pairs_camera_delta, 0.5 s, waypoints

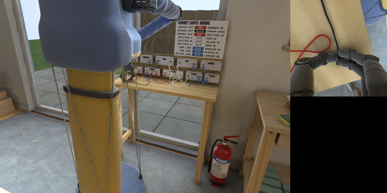R -162 -140 1770, -9 90 43, -81 19 -56, 3, tips 0 -15 157, 15 8 159, -15 13 159. Camera 1377, 1 -93 -37

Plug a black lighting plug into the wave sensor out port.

position x=+0 y=-14 z=-5 grip=-3 thumb thumb_x=+0 thumb_y=+3 thumb_z=+0 index index_x=+0 index_y=-1 index_z=-1 middle middle_x=+0 middle_y=-3 middle_z=+0
